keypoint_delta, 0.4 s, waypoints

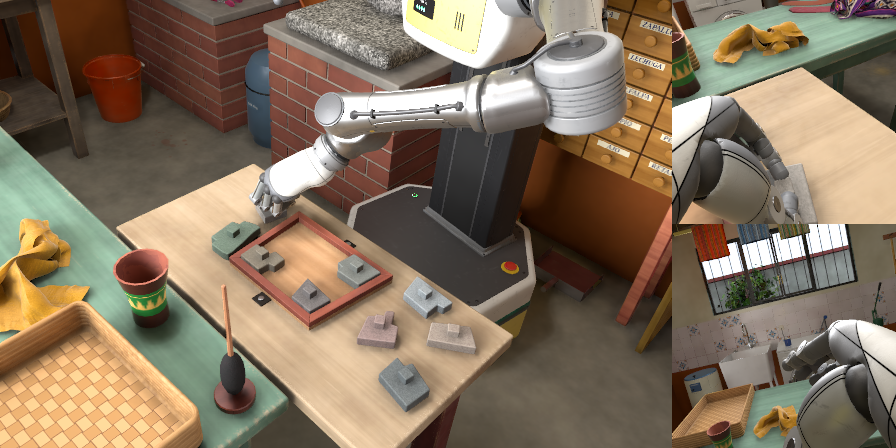R -139 356 1104, 10 51 -85, -86 -38 -33, 104, tips 9 -10 133, 25 112 135, 7 113 135, -11 113 131. L -83 661 875, -24 90 36, 83 -1 56, 2, tips 17 -37 122, 18 -65 123, 7 -47 74, -11 -44 66. Camera 1365, 3 63 78, 100 -4 0

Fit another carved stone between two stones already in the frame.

R500500500500500500500500500 L514455489482501489493501490t501486494i502513493m500500495r500499496
